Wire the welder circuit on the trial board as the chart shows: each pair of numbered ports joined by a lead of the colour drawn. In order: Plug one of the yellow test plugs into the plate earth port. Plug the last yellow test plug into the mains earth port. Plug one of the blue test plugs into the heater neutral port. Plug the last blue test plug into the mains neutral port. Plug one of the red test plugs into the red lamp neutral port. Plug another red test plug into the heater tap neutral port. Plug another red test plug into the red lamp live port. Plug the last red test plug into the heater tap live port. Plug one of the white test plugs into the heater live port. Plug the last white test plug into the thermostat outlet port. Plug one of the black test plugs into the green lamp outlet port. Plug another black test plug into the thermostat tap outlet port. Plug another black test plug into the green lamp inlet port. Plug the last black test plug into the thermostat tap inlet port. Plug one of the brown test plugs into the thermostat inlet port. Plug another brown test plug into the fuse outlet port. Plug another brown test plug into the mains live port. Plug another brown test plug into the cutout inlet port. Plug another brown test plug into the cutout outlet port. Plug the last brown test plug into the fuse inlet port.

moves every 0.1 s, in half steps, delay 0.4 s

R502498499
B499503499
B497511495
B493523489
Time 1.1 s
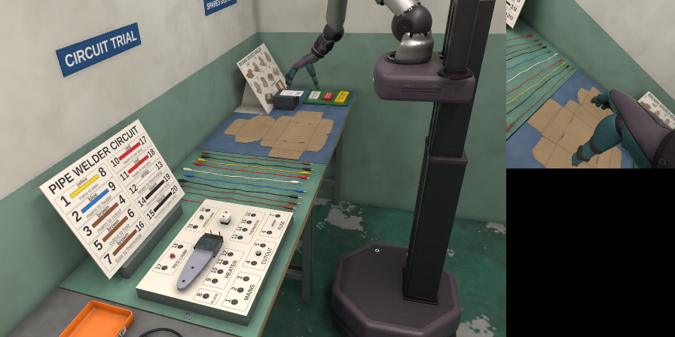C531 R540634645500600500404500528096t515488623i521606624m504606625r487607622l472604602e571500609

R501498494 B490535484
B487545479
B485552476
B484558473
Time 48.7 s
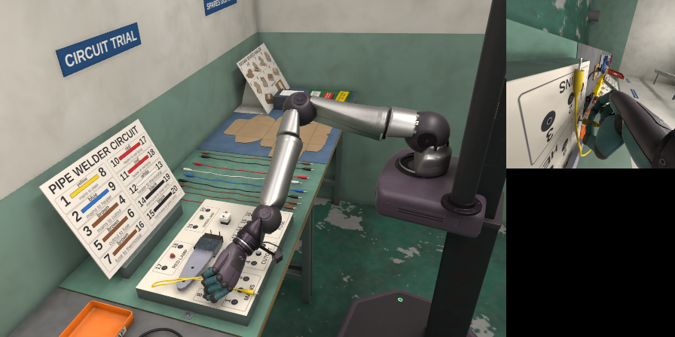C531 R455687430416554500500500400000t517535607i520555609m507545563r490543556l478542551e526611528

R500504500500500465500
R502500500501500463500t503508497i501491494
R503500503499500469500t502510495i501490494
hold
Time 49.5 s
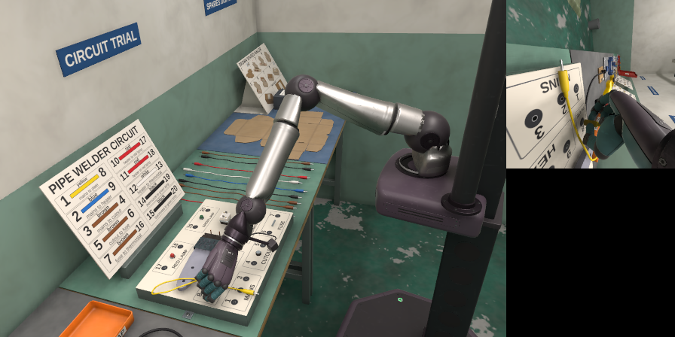C531 R455689430435576500500500400000t516535607i518555609m507545563r490543556l478542551e527594515

R504498501t502507496i502494495m500500502r500500501l501500501
Rt501500498i500503497m500499507r500500504l500500503
Rt501494500i499509499r500499506l501497506
Rt500493501i498510499m499500506r500498505l501498506
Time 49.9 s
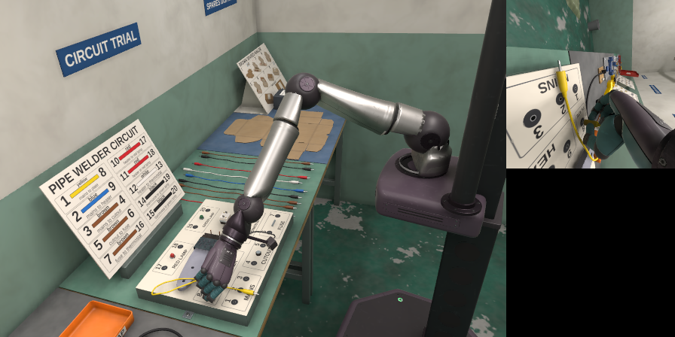C531 R455689430435576500499500400000t517535607i518555609m507545563r490543556l478542551e527593515

Rm499500506r499499504
Rt500498500r499499504l501499502
Rm500500502r500499505l500500502
Ri500499500m500500501r500499505
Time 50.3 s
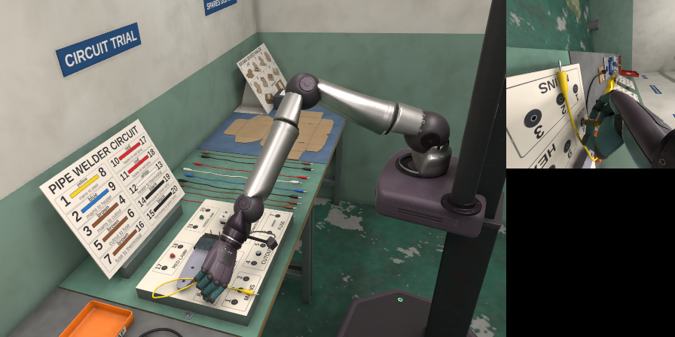C531 R456689430435576500499500400008t517530606i518563608m507544570r490542562l479539557e527593515

Ri500499500r500499505
R502500500500500498500
R502496500500500485500
R500492500501500469500
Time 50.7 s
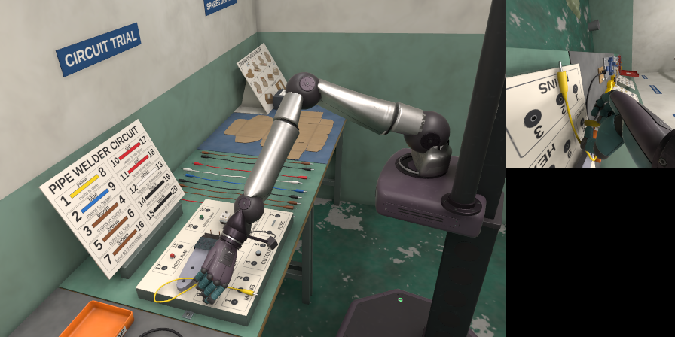C531 R456689430435576500500500400011t517528606i517566607m506544574r490540567l479539559e527593514

R496486501500500459500
R494480500499500454500r501500500e521450384
R494478500499500452500r501500499e515474397
R494478500499500452500
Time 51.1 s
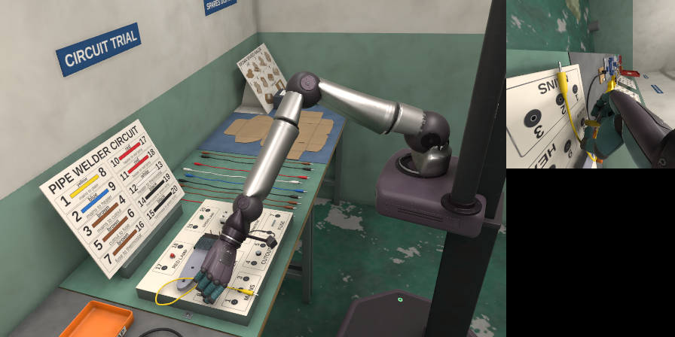C531 R456689430441581500500500400011t517528606i517566608m506543574r490539569l479539560e528589510

R494480500500500451500r500501498
R494482500502500451500r499501498
R494484500502500451500
R496486501501500453500
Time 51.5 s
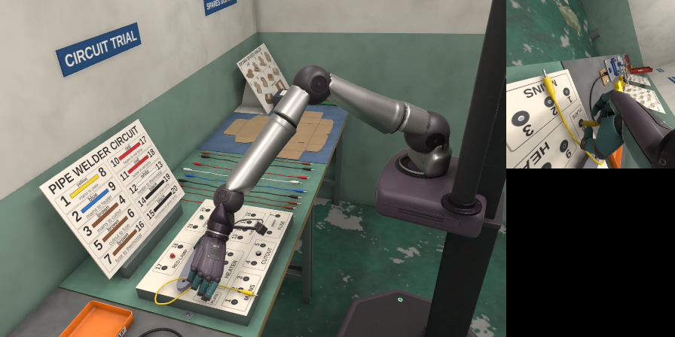C531 R456687430464593499500499400011t517528606i517566608m506543574r491539568l479539560e531583493

R500492502500500465500
hold
hold
hold
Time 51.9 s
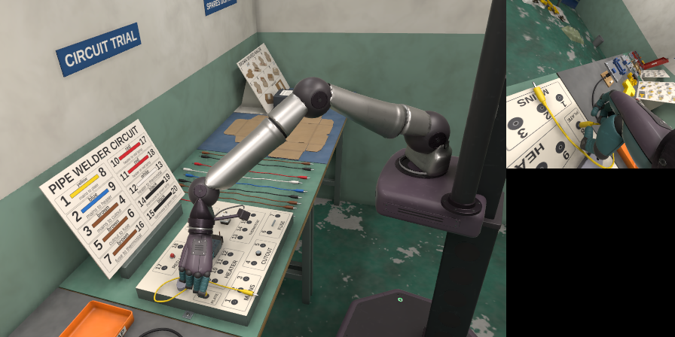C531 R455684430491600499500499400011t517528606i517566608m506543574r490540567l479539560e529590486

R501498502
hold
R500498502t500505500i501495500
R498498501
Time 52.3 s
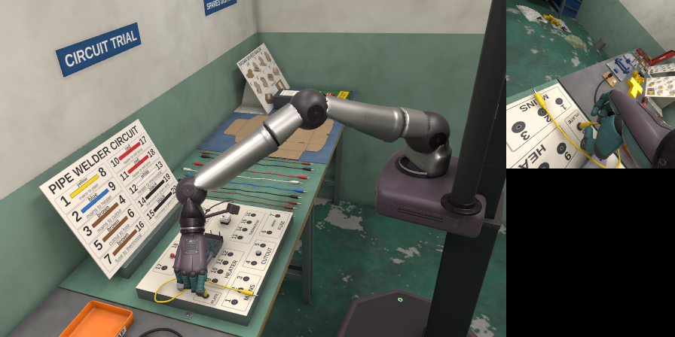C531 R456684430500600500500500400011t517528606i517566608m506543574r490540567l479539560e527594485

R495498503i500495500
R496498501i500495500
Rt500501500i500495500
Rt500502500i501495500
Rt500503500i501495500
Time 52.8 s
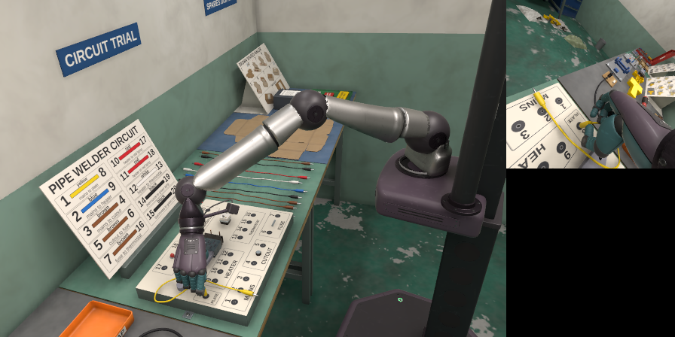C531 R455684430500600500500500400004t517533606i518561608m506543574r490540567l479539560e527595485

Rt500503500i501495500
R506500501t500503500i500495500
R510502500t500503500i500499500
R514504501t501502498i501496497m500500499r500500499
